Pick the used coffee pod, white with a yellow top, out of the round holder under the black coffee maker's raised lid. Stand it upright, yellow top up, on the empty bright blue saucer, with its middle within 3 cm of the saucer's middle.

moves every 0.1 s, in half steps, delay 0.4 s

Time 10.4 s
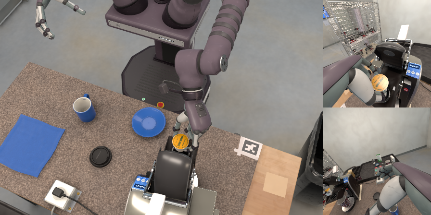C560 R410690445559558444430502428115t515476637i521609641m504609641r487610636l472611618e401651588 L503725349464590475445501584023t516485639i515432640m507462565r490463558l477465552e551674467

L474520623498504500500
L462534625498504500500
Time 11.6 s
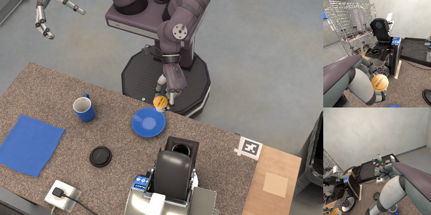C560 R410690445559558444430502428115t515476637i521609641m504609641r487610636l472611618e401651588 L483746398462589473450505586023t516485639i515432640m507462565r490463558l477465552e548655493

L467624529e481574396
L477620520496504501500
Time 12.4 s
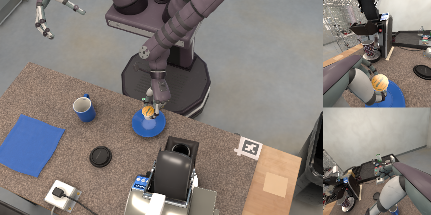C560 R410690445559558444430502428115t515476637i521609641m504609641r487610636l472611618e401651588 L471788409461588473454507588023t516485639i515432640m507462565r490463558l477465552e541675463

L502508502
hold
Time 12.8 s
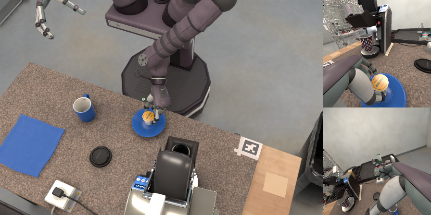C560 R410690445559558444430502428115t515476637i521609641m504609641r487610636l472611618e401651588 L471795409461588472455507589023t516485639i515432640m507462565r490463558l477465552e540681458

hold
hold
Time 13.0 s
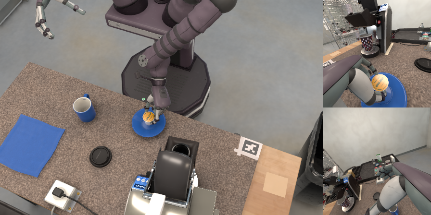C560 R410690445559558444430502428115t515476637i521609641m504609641r487610636l472611618e401651588 L471795409461588472454507589023t516485639i515432640m507462565r490463558l477465552e540681458

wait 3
L498508500
L496516501
L494522503
L494522503e497526482
L496518503
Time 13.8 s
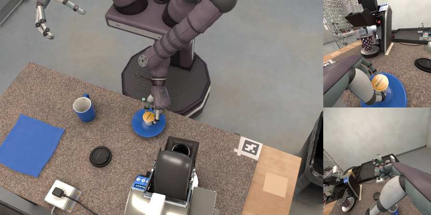C560 R410690445559558444430502428115t515476637i521609641m504609641r487610636l472611618e401651588 L471796409461588472454508589023t516485639i515432640m507462565r490463558l477465552e540682458

L500514500
L500508502
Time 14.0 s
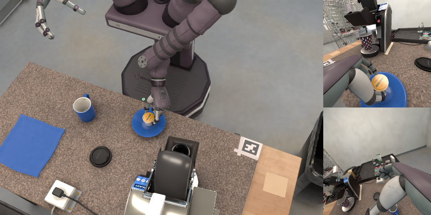C560 R410690445559558444430502428115t515476637i521609641m504609641r487610636l472611618e401651588 L470797409461588472455507589023t516485639i515432640m507462565r490463558l477465552e539683456

hold
hold
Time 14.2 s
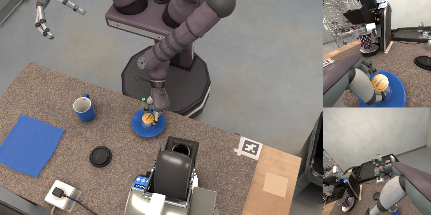C560 R410690445559558444430502428115t515476637i521609641m504609641r487610636l472611618e401651588 L470799409461588472454507589023t516485639i515432640m507462565r490463558l477465552e539685455

hold
L500498502
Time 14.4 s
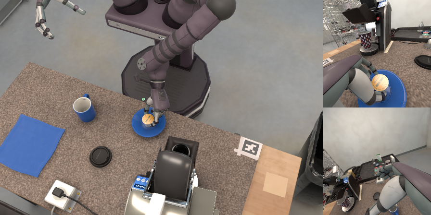C560 R410690445559558444430502428115t515476637i521609641m504609641r487610636l472611618e401651588 L470800409461588472454508589023t516485639i515432640m507462565r490463558l477465552e539686454

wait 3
Lt500494499i500506499
Lt500499500i500501500
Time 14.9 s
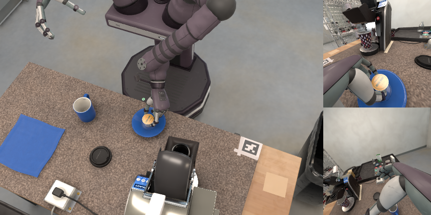C560 R410690445559558444430502428115t515476637i521609641m504609641r487610636l472611618e401651588 L470800409461588472454508589023t516485639i515432640m507462565r490463558l477465552e539686454

Lt500502500i500498500
Lt500504500i500496500
Lt500509500i500492500m500501502r500501502l500501502
Lt499513500i500487500m500501507r500502506l500502505
Lt499510500i500491500m500501507l500502505
Lt499505500m500501507r501501507l500501506
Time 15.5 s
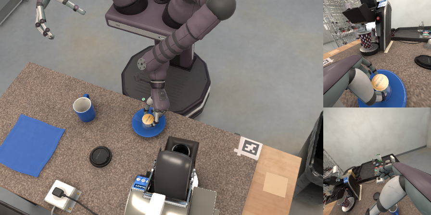C560 R410690445559558444430502428115t515476637i521609641m504609641r487610636l472611618e401651588 L470800409461588472454507589025t516486639i515430640m507462565r490463558l477465552e539686454

Li500499501m500501507r501502506l500501505
Lm500501506r501502505l501501504
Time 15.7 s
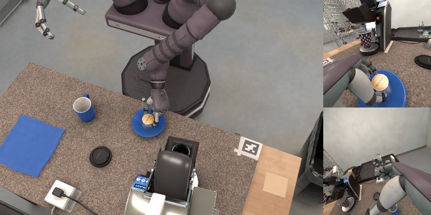C560 R410690445559558444430502428115t515476637i521609641m504609641r487610636l472611618e401651588 L470800409461588472454507589033t516491640i515425640m507463567r490464559l477465553e539686454

L500494502t500503500i500497500m500501505r500502504
L500482502i500497500l500501501
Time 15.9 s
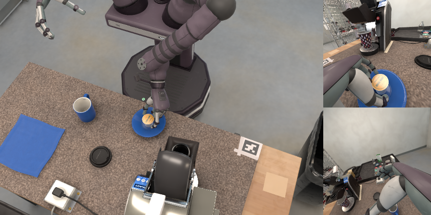C560 R410690445559558444430502428115t515476637i521609641m504609641r487610636l472611618e401651588 L470800409461588472454507589043t515499640i515418640m507464573r491465564l477467558e539686454

L501462504
L503436508
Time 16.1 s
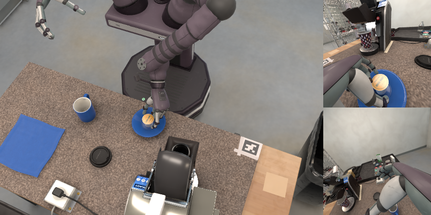C560 R410690445559558444430502428115t515476637i521609641m504609641r487610636l472611618e401651588 L470800409461588472454507589043t515499640i515418640m507464576r491467567l477467561e539686454

L507414515
L511396526
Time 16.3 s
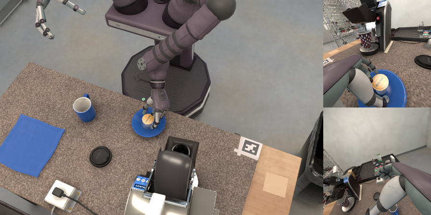C560 R410690445559558444430502428115t515476637i521609641m504609641r487610636l472611618e401651588 L470800409461588472454507589045t515500640i515416641m507465579r491468570l478468562e539685455

L515390538e523412589
L521394545
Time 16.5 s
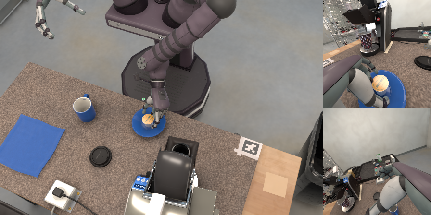C560 R410690445559558444430502428115t515476637i521609641m504609641r487610636l472611618e401651588 L470795409461588472454507589047t515501640i515415641m507465580r491468570l478469562e540682457

L521412547
L518436541
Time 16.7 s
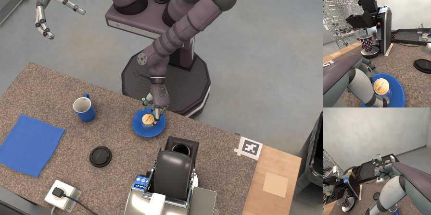C560 R410690445559558444430502428115t515476637i521609641m504609641r487610636l472611618e401651588 L471786411461588472454508589047t515502640i515415641m507465580r491468570l478469562e541674464

L512460530
L507480517
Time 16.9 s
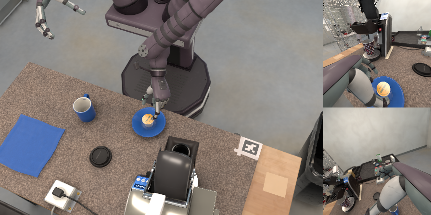C560 R410690445559558444430502428115t515476637i521609641m504609641r487610636l472611618e401651588 L472779414461588472454508589047t515502640i515415641m507465580r491468570l478469562e543667472

hold
hold
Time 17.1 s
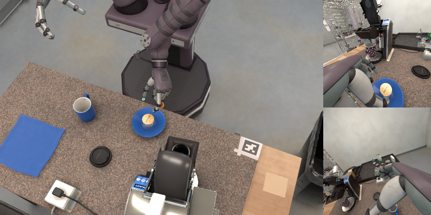C560 R410690445559558444430502428115t515476637i521609641m504609641r487610636l472611618e401651588 L474770419461588472454508589047t515502640i515415641m507465580r491468570l478469562e544661480

hold
hold
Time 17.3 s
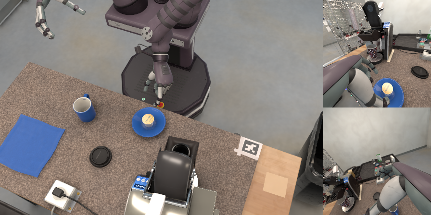C560 R410690445559558444430502428115t515476637i521609641m504609641r487610636l472611618e401651588 L475768420461588472454508589047t515502640i515415641m507465580r491468570l478469562e544659483

hold
hold
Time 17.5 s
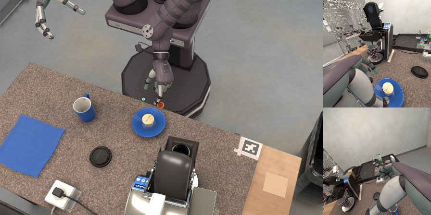C560 R410690445559558444430502428115t515476637i521609641m504609641r487610636l472611618e401651588 L475768421461588472454508589047t515502640i515415641m507465580r491468570l478469562e544659484

hold
hold
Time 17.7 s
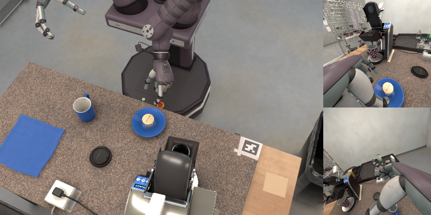C560 R410690445559558444430502428115t515476637i521609641m504609641r487610636l472611618e401651588 L475768421461588472454508589047t515502640i515415641m507465580r491468570l478469562e544659484

hold
hold
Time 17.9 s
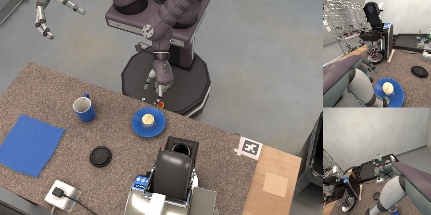C560 R410690445559558444430502428115t515476637i521609641m504609641r487610636l472611618e401651588 L475768421461588472454508589047t515502640i515415641m507465580r491468570l478469562e544659484

hold
hold
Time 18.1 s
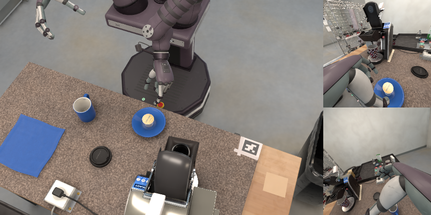C560 R410690445559558444430502428115t515476637i521609641m504609641r487610636l472611618e401651588 L475768421461588472454507589047t515502640i515415641m507465580r491468570l478469562e544659483

hold
hold
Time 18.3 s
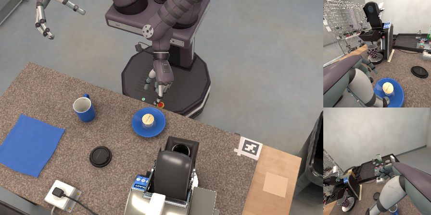C560 R410690445559558444430502428115t515476637i521609641m504609641r487610636l472611618e401651588 L475768421461588472454507589047t515502640i515415641m507465580r491468570l478469562e544659483

done
